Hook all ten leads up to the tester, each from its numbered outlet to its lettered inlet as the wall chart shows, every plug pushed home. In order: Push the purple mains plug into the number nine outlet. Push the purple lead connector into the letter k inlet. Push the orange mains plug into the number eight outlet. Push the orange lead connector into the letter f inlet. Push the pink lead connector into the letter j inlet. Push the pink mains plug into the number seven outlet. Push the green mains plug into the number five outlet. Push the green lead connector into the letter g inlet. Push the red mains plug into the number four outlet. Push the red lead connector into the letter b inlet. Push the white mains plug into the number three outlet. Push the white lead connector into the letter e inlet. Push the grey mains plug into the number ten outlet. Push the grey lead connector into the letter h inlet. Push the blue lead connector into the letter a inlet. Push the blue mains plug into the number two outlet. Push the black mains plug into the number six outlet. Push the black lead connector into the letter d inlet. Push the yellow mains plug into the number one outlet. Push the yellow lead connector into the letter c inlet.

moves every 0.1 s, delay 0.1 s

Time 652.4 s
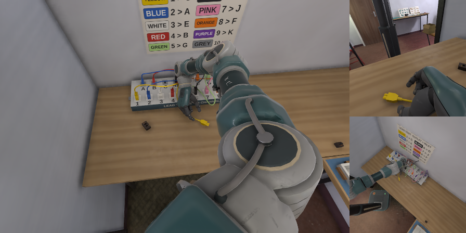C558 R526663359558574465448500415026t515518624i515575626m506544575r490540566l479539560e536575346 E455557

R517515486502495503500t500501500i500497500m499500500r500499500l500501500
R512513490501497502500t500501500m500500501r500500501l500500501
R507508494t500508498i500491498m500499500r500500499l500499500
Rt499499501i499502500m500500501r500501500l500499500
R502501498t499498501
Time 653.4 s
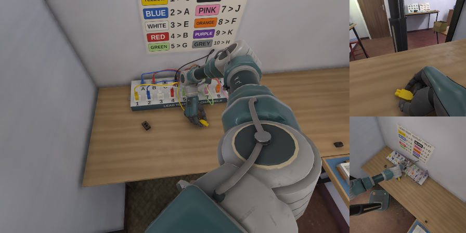C558 R534670355557577472455500411013t516527624i515567625m506544575r490540566l479539559e543575345 E455557

R499502499500506501500t499505500i500496500
Rt498505500i500496500
Rt497505500
Rt497502499i499499499
R500502499t498512496i501489496m500500498r500500499l500501499
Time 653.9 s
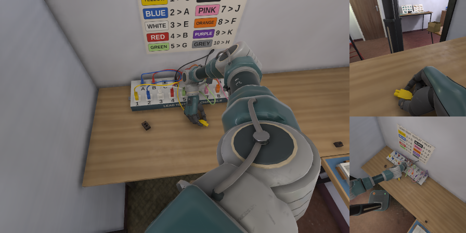C558 R533670355554577468449500414009t518530625i516564626m506544575r490540566l479539559e543576345 E455557

Rt500522492i503479492m500500497r500500497l501501498
Rt500529488i504473489l501501497
Rt500527489m500500497r500500497
R500497498t501529487i504472487m500500497r500500497l500500498
R499484494501502501500t501530486i503470485m500500497r500500497l500500498e512484502
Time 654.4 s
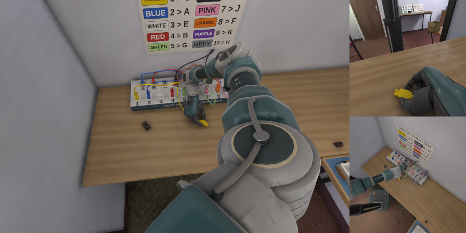C558 R533670355554577468449500414005t518532624i519562625m506544571r490540563l479540557e543576345 E455557

R497469489501505502500t502531486i503469485m500500497r500500497l500500498
R495461479503511503500t502528488i505472487m500500497r500500497l500501498
R493459470504516505500t501520493i504479492m500500497l500501498
R491459468505521506500t501522492i503478491m500500497r500501497l500501498
R488459472506524507500t502525490i504475489m500500497l500501498
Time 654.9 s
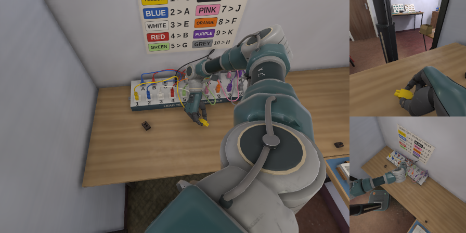C558 R531656347546581464438501422005t517533624i516562625m506544567r490540559l479540553e560562342 E455557

R485460483507526506500t502528488i505472487m500500497l500501498
R483461495508526506500t503531486i506469486m500501498r499501499
R481463507508526505500
R480466514509527505500t502528488i505472487r499502499
R479469518509527504500t501520493i503480492m500501499
